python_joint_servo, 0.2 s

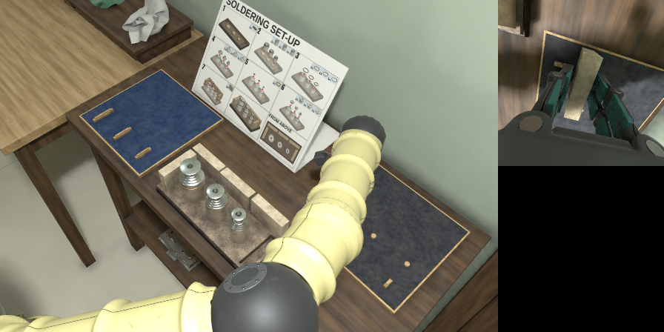R joints 135 48 24 86 -57 -66 -64, 791 -514 78, 0 0 -100, 98 -20 0, 36. Torso joints 504. Camera 199 -687 977, 49 36 -79, 60 -80 0
arm.servo_j([2.357, 0.831, 0.419, 1.508, -0.988, -1.154, -1.121])
arm.gripper.move(0.036)
torso.move(0.504)

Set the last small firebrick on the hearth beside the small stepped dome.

arm.servo_j([2.357, 0.831, 0.419, 1.510, -0.989, -1.152, -1.121])
